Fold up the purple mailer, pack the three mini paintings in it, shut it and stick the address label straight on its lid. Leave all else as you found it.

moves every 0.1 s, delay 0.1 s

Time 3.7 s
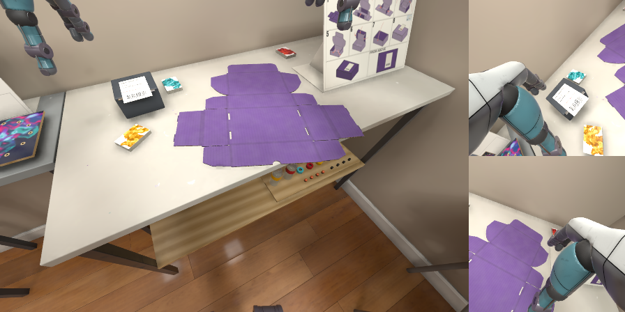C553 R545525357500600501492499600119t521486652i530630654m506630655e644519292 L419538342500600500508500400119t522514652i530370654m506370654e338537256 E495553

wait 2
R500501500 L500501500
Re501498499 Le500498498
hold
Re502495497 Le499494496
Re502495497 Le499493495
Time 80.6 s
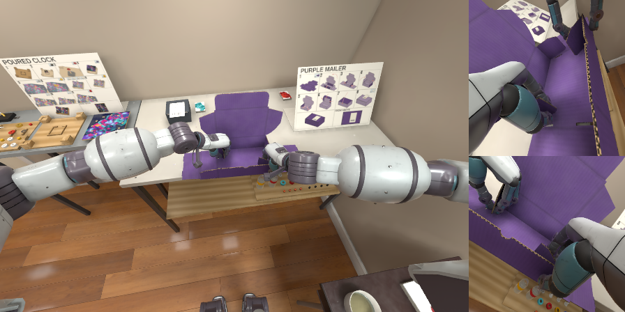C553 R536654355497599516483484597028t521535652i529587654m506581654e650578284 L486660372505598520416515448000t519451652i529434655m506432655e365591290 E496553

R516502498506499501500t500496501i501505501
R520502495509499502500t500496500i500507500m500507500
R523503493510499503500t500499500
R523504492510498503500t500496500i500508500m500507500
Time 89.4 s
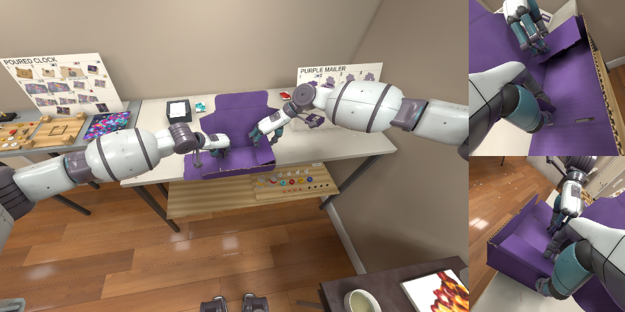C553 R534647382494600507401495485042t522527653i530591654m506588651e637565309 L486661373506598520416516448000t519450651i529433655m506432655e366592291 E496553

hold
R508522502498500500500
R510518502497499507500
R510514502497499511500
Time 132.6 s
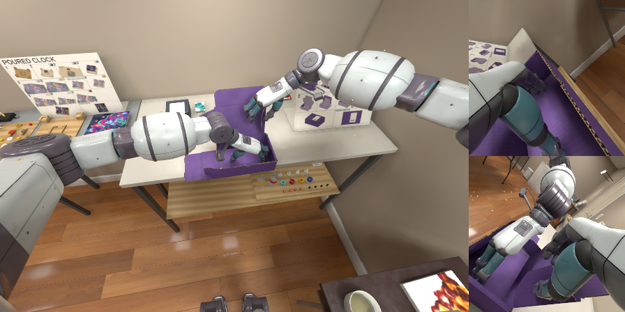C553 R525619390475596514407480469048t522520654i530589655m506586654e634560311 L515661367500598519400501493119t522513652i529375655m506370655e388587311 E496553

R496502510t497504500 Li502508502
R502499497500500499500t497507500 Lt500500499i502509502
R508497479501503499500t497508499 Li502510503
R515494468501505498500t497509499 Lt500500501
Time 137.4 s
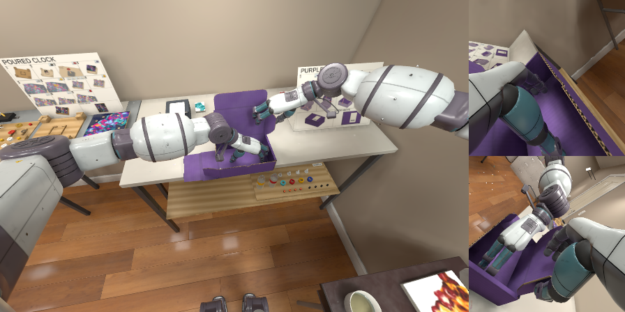C553 R533619385470590532405476480059t521519653i530598655m506598655e648560296 L515661367502598519400504493119t521514652i529380656m506370655e387588311 E496553

R492501497499501500500t500499500i500495500m500495500 Li502504501
R492501499497499500500i500496500 Li502505501
R491500500497498499500i500495500m500495500 Lt501499500
R488501502497496498500i500495500m500495500 Li502504501
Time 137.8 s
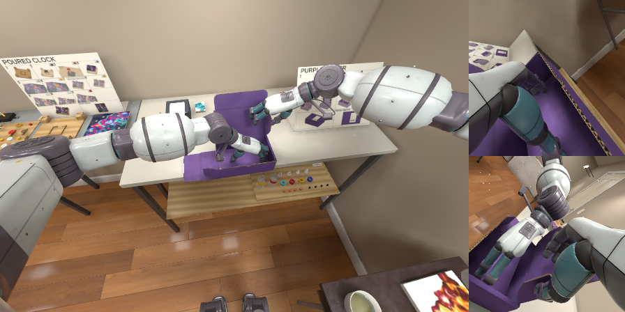C553 R529618384471591530405475482054t521518653i530592655m506594654e647559297 L515661367502598519400504493119t521514652i529379656m506370655e387588311 E496553

R485501505496492497500i500496500m500495500 Lt501498500i502505501
R484502509494489496500t500504500i500499500m499500500e475499529
R484502514493488495500t501512499i500495499m500499499e469498533 Li503504501
R484502517493487495500t501522497i500489497m500496498e466500534 Li503505501
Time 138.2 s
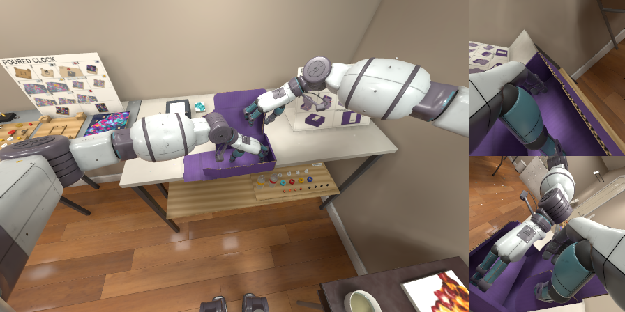C553 R523619385472594521406478472050t522518653i530588655m506590654e641560305 L515661367502598519400504493119t521515651i529379656m506370655e387588311 E496553

R485503519493488496500t502531493i500483495m501492497e464502533 Lt501496501
R488504520494490497500t501529493i500483496m500489498e466502529
R490503520497492498500t500517496i500492498e470501523 Lt501495501i502504501
R495504513499495498500t496481506i500515505m500505503 Lt501494501
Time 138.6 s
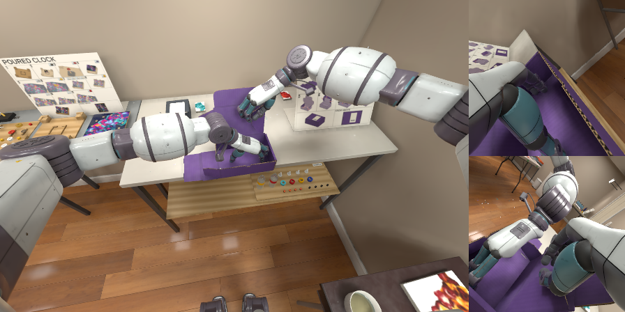C553 R518620392474596508411480459006t525549647i530570650m506580652e627560318 L515661367502598519400503493119t522514651i530378656m506370655e387588311 E496553

R500502503t495471508i500518505m500508503 Li502505501
R509499487500502499500t495470506 Li502507502
R516495474501505499500t497480502
R523494469501506498500t498489500e537489472
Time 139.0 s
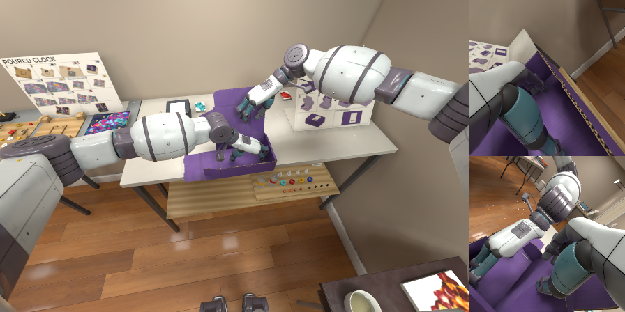C553 R519620390477597507411482458042t521524654i530586655m506587654e625560320 L515661367501598519400503493118t522512651i530377655m506370655e388588311 E496553

R527494470501506498500t499495500e536488471 Lt501496501i502506501
R530496475500506498500t500504499e533490469 Lt501497501
R529496479500505499500t501510499e528492471 Li502504501
R518497488500503500500t501511499 Lt502497501
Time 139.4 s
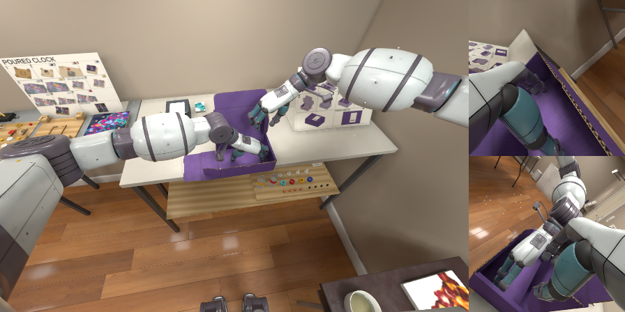C553 R530617377481597512407485467048t520519654i530587655m506587654e639556307 L515661367501598519400503493117t521511652i530379656m506370655e387588312 E496553

R507501496499501500500
Rt501504500 Lt502497500i502503500
Li503502500
Lt502497501i503502500
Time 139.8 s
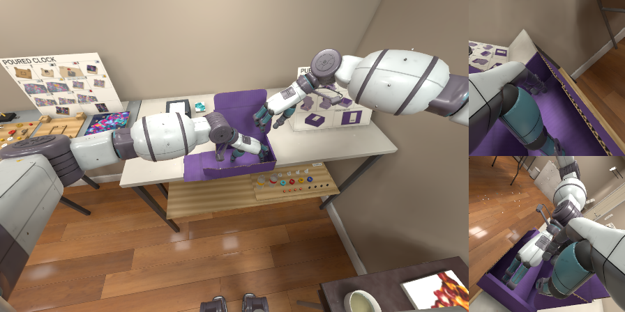C553 R533616375481597512406485468039t521528653i530587655m506587654e644554302 L515661368501598519400503493116t521511652i529379656m506370655e387588312 E496553

Lt502497501i502503501
R501502502
Li502504501
hold
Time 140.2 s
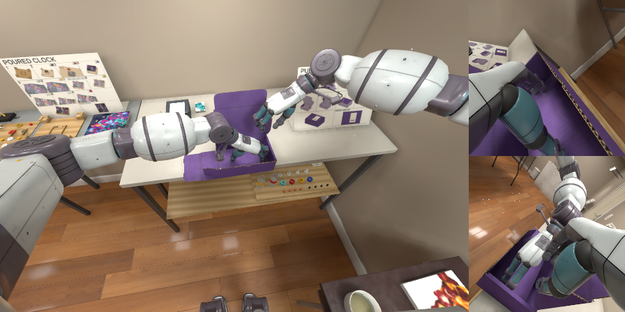C553 R533617375481597512406485468038t521528654i530587655m506587654e644554303 L515661368501598519400503493117t521511652i530378656m506370655e387588312 E496553

Li502505501
Li502506502
Li502507502
Li502506502
Li502504501
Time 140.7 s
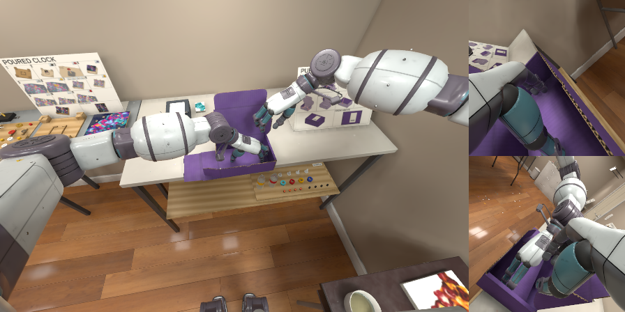C553 R533617375481597512406485468038t521529654i530587655m506587654e644554303 L515661367501598519400503493116t522511652i530379656m506370655e388588312 E496553

Lt502498500i502503500
Li502502500
Li502501500
Li502503501
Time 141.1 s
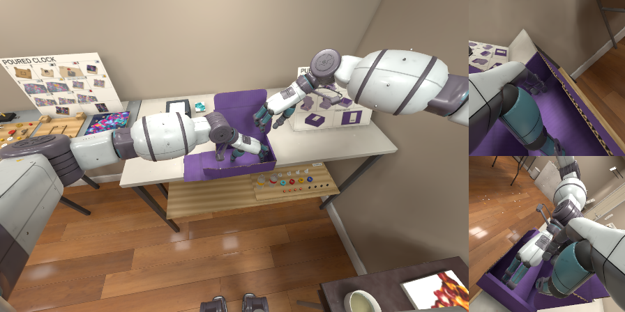C553 R533617375481597512406485468038t521529654i530587655m506587654e644554303 L515661367501598519400503493117t522511651i530378655m506370655e388588312 E496553

R501502502 Lt503498501i502502501
L497505497499498502500i502503501
L489489492498494501500
R500500501 L479472487497491499500i502503500
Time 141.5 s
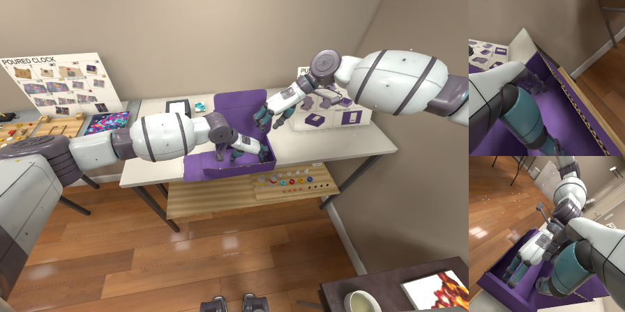C553 R533617375481597511406485468038t521529654i530587655m506587654e643554302 L514661366500598518400502491116t522510652i530377656m506370655e387587311 E496553

L469462487497489497500t499502500i500497499
L462466485497489497500t498504500i499491498
L459472486496489497500t497504500i498491498e462483474
R497510496500502498500t500498500i500502500m500502500 L458476487496489497500e462483472
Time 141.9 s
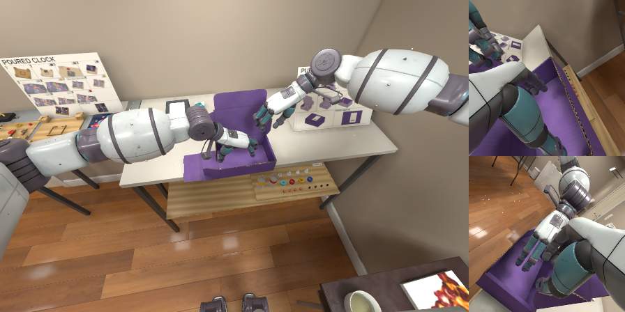C553 R533616375481597512406485468038t522529654i530587655m506587654e644554302 L503648361501599515403505477118t523511652i531376655m506370655e373583303 E496553

R491527486500506495500 L456480488496489497500t499501500i499498499e462484467
R485542477501509493500m500502500 L455485487496490497500e464487464
R482545474502511492500t500498500i500503500m500503500 L457485488496490497500e467486465
R482547478501510492500i500502500m500502500 L460492485497489497500i500498499m500501500e470489464
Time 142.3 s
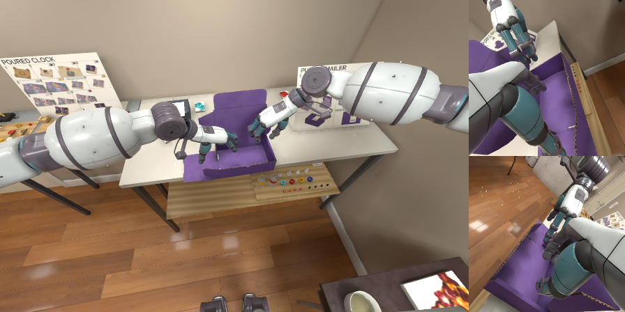C553 R529628369489598514403493477042t521527654i530589655m506589655e644555301 L482637355504599510409508460119t521514652i530374655m506370655e357576289 E496553

R484550488502507495500t500498500i500503500m500503500 L463503479498487497500
R487551498502504498500i500501500 L465512474499484497500t500499500
R490552506503502500500m500501500e486520510 L467516471499482498500m500501500
R494548510503501500500 L468514471500482498500t500498501i500496499m500502500
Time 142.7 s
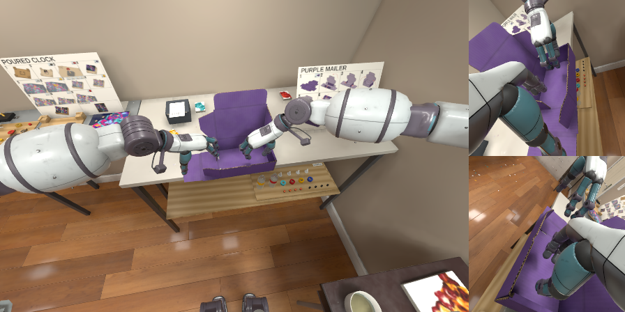C553 R523649365497599516401499487046t521525654i530592655m506592655e640560304 L466638345507599509420511441119t521513652i529376655m506370655e344573271 E496553

R498538509503500501500 L469514472500483497500
R502527505503500501500 L473516472500483497500
R504519502 L482516472502483497500
Rt500499500i500501500 L494519474504484497500t500499500i500501500m500501500
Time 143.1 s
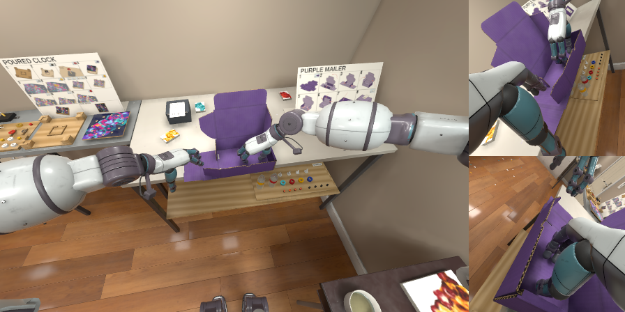C553 R521660369496598520401498487046t521525653i530591654m506592655e636567308 L454644335509599512439515422119t521512652i529373654m506372654e336573253 E496553

Ri500502501 L504519479506484497500i500501500
L511518482508485497500t500498501
Rt502499500 L515517481509485497500t500499500m500501500e509534486
L516518480510485497500i500501500m500502500e514539487
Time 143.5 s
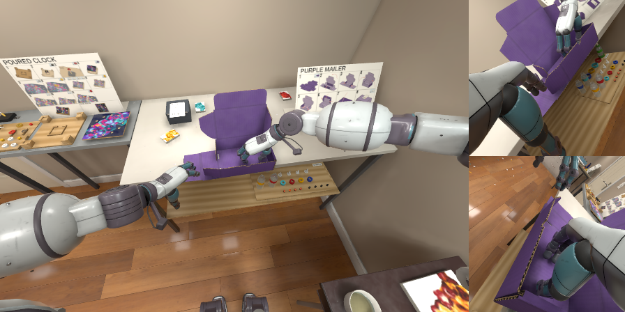C553 R521660369496598520401498487046t520525653i529590654m506592655e636567308 L455651325510597521457524413117t522511653i529374654m506373654e336581241 E496553

Ri501503501 L518517483510485497500
R504518503 L521518486510486497500t500499500m499500500
Rt502499501 L526520491512488497500m500501500
Ri501503502 L531522497514490498500i500501500m500502500
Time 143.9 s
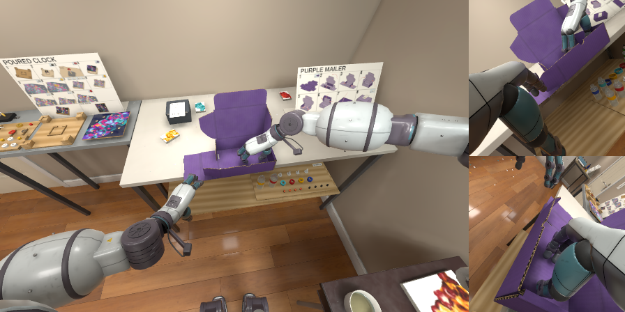C553 R521659369495598520401498487046t521525653i530591654m506592655e636567308 L462657317509592537478538410114t522509653i529375654m506374654e343598235 E496553

Rt502498501i501503502 L537524503516492498500e543559491
Ri501504502 L535521506514494499500m500501500e540549495
L521512506508497500500
Rt502498501
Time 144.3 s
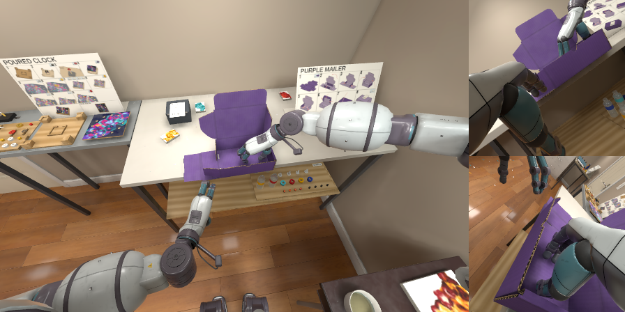C553 R521659369495598520401497487046t521525653i530590655m506592655e636567308 L476666317507581558491558419112t522509653i529376655m506376654e359621230 E496553

L500501504
Rt502497501i500505501 L500501503
hold
hold
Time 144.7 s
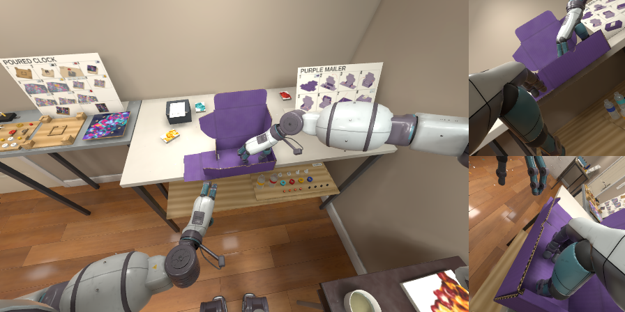C553 R521659369495598520401498487046t521525653i530590655m506592655e637567308 L477666318507581558491559420112t522509653i529376655m506376654e361623230 E496553

Rt503497501 L501500504
R503519502t503496501 L501500506
Ri501506501
hold
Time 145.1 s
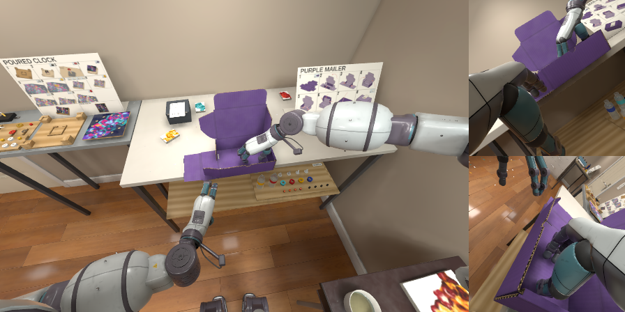C553 R521659369495598520401498487046t521525653i530591655m506592655e636567308 L477666319506581558491559420112t522509653i529376654m506376654e361624231 E496553

Rt503495500
Ri500506500
R503518502 L497501507t500499500i500501500m500501500
R503516502i500507501 L489501521500498500500
R503514502 L485500533500495499500t500497500i500502500m500502500
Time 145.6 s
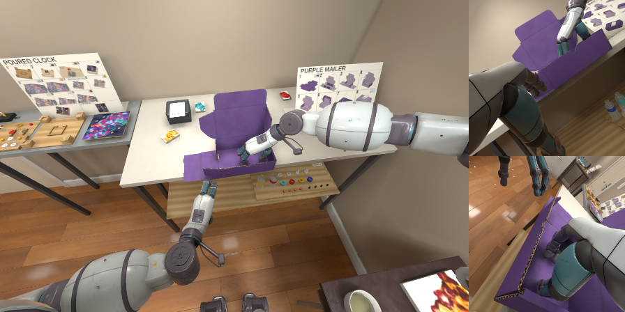C553 R521660369495598520401498487046t521525653i530592654m506592655e636567308 L476666320506581558491559420111t522508653i529377655m506376654e361623231 E496553

R503513502 L488499535499494499500t500495501i500502500m500501500e504501516
Rt503494502 L495498531498494500500t500498500i501500500e508505519
L502496527497494501500t500497500i500503500m500503500
L506496523496494500500t500494501i500503501m500502500
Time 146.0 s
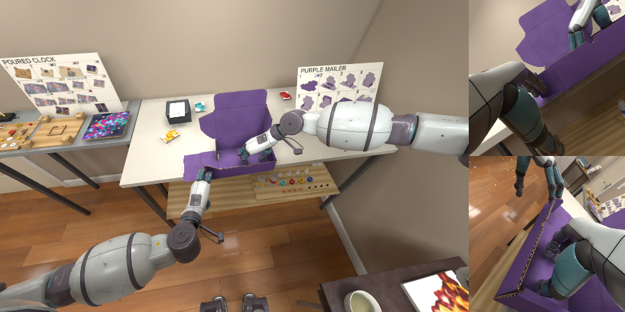C553 R521659369495598520401498486046t522525653i530592654m506592655e637567307 L472665332503582558498558419106t522504653i530379655m506377654e362624236 E496553

L507496519495495500500t500483501i500510501m500506500
Rt503492501 L507496515494496500500t500480501i500512501m500507500
L508495512494497500500t501473500i500516501m500510500
L508496511494497500500t501480499i500514500m500510500
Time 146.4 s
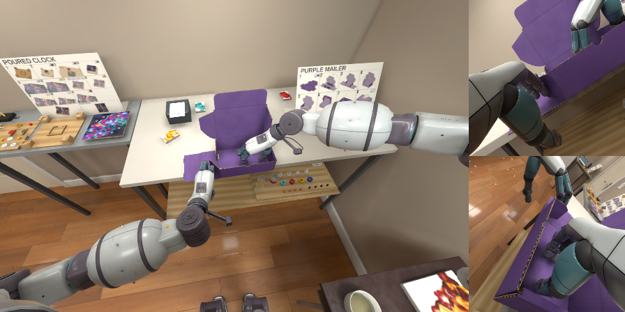C553 R521659369496598520401499487046t522526654i530592654m506592655e636567307 L475663340498586551504551414079t522487654i529391656m506384654e369628243 E496553

Rt502492500 L507495511494497500500t499511499i501496499m500503500
Rt502491500 L508495511493497500500t499516499i501489498m500501500
L508496510493497500500i501491498m500501500e513504518
L508496510494497500500i500498499
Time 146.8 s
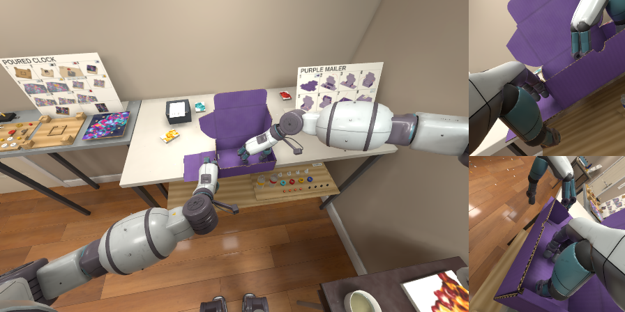C553 R521659369495598520401498487048t522523653i530592654m506592655e636567307 L478661343497590543508543410078t521489654i530391655m506390654e374631249 E496553

Ri499506502 L508496509494498500500t500501500i500502500m500502500
Rt501498500i500503501m500499500 L508496508494499499500t500497500i500503500m500502500
Rt500505500i500498500m500498500 L507496507494499499500t500495500i500505500m500505500
Rt500510499i500496499m500497499 L507497507494499500500i500505500m500505500
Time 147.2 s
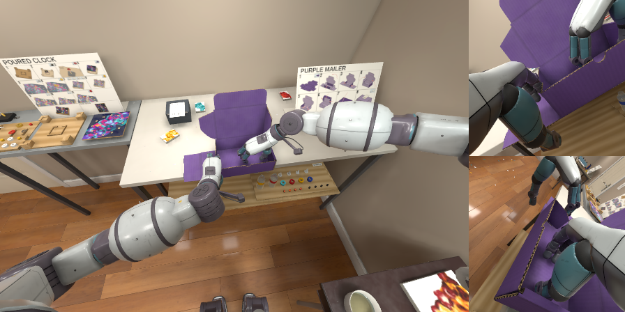C553 R521659369495598520401498486050t522521653i530591655m506592655e636567307 L481659346496593536511536407077t521490653i529394654m506393654e380633255 E496553

L507497507495500500500t500496500i500505500m500505500
L507497506495500499500t500496500i501505500m500505500
Rt501505500 L508497505494500499500t500496500i501505500m500505500
Rt501503500i500497500m500501500 L508497505494500500500t500496500i501505500m500505500
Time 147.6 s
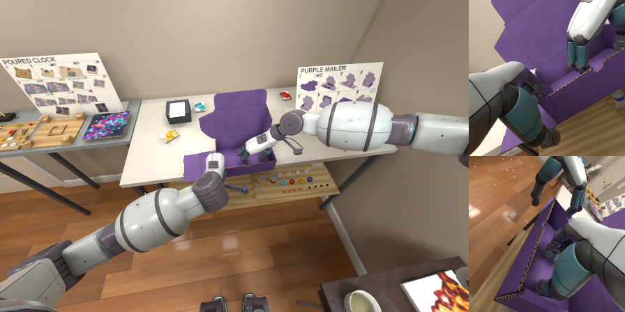C553 R521659369495598520401498487044t521525653i530591654m506589654e637567307 L483657347497596529512529405067t522486653i529399654m506398654e384634260 E496553

Rt501502500i500498500 L507497506495500500500t500496500i500504500m500505500
Rt501501500m500502501 L507498506495500499500t500496500i500505500m500505500
Rt501500500i500499500 L508499505495499499500t500496500i500504500m500505500e509500512
L507499505495499500500t500496500i500505500m500505500
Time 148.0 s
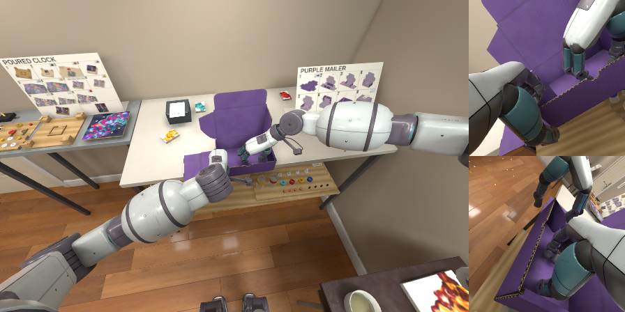C553 R521660369496598520401498487045t520526653i530592654m506591654e636567307 L487655349498598521513521403055t522481653i530406654m506405654e388635264 E496553

Ri500499501 L507499504496500500500t500496500i500504500m500505500
L506500503497501500500t500496500i500499500m500505500
L506500503t500496500m500504500
L505500503499501500500t500496500m500505500
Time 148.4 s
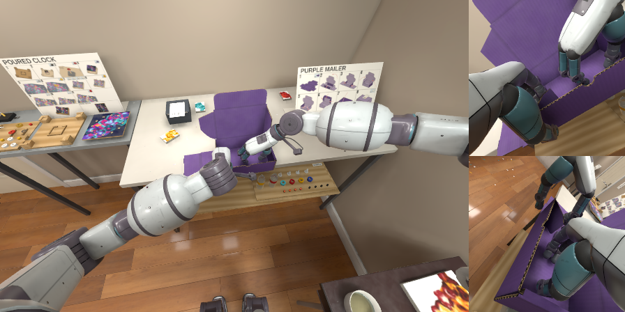C553 R521659369495598520401498487045t521526653i530591654m506591655e636567307 L490654349498599516513516402046t522476653i530408654m506411654e391634268 E496553

Rt501499501 L505501502498501500500t500496500
L506501501t499496500m500505500
L506501501498501499500t499496500
Rt501499500 L506501502t500496500m500505500
